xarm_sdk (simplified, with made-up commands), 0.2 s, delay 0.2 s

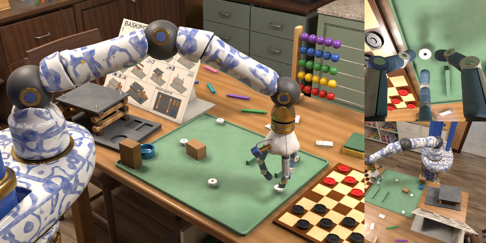R 309 -563 55, -1 0 -100, 87 50 0, 36, tips 0 -26 147, 22 13 147, -22 13 147. Base. Camera -785 -801 840, 79 37 -48, 41 -91 -4
arm.set_servo_cartesian([308.7, -563.5, 54.9, -179.8, -0.2, 119.9])
arm.set_gripper_position(213)
arm.move_thumb(0.0, -26.3, 147.0)
arm.move_index(22.3, 12.8, 146.7)
arm.move_middle(-22.2, 12.5, 146.5)
base.move(0.0, 0.0, 0.0)

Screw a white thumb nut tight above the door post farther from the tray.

arm.set_servo_cartesian([308.6, -563.4, 23.2, -179.8, -0.1, 119.9])
arm.set_gripper_position(216)
arm.move_index(22.8, 13.4, 146.8)
arm.move_middle(-22.8, 12.5, 146.6)
base.move(0.0, 0.1, 0.0)
